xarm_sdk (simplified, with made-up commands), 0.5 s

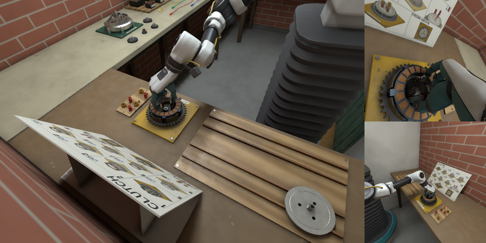R 414 -574 63, -3 -4 -100, 70 -71 1, 29, tips 17 12 125, 22 77 125, 6 35 76, -9 33 67, -20 32 66. Base. Camera 868 -308 558, -59 -26 -76, -33 94 -6
arm.set_servo_cartesian([413.7, -573.8, 62.9, 179.4, 2.7, 44.6])
arm.set_gripper_position(253)
arm.move_thumb(17.3, 12.3, 125.3)
arm.move_index(21.8, 77.0, 125.2)
arm.move_middle(5.6, 34.7, 75.9)
arm.move_ring(-9.3, 32.9, 66.9)
arm.move_little(-19.6, 32.3, 66.4)
base.move(0.0, 0.0, 0.0)

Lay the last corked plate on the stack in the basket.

arm.set_servo_cartesian([413.8, -573.8, 63.5, 179.4, 2.7, 44.6])
arm.set_gripper_position(211)
arm.move_thumb(14.4, 17.1, 124.5)
arm.move_index(21.3, 77.3, 125.2)
arm.move_ring(-8.8, 33.0, 68.0)
arm.move_little(-18.1, 32.6, 65.7)
